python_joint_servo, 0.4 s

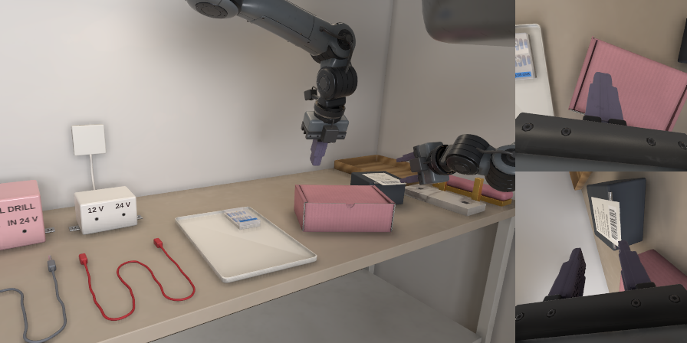R joints 45 44 -114 107 69 -50 -44, 489 -199 131, 92 0 -40, -40 -4 -92, 44. L joints 81 19 -104 97 -67 -33 -20, 514 49 165, 40 -2 -92, -7 -100 -1, 0. Torso joints 670. Base. Camera -339 464 380, 92 -29 -26, -29 -96 3
right.servo_j([0.783, 0.773, -1.985, 1.864, 1.202, -0.873, -0.769])
right.gripper.move(0.044)
left.servo_j([1.422, 0.329, -1.822, 1.685, -1.162, -0.570, -0.344])
left.gripper.move(0.000)
torso.move(0.670)
base.move(0.000, 0.000, 0.000)

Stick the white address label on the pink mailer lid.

right.servo_j([0.754, 0.771, -1.984, 1.853, 1.270, -0.851, -0.772])
right.gripper.move(0.041)
left.servo_j([1.415, 0.313, -1.810, 1.651, -1.183, -0.575, -0.280])
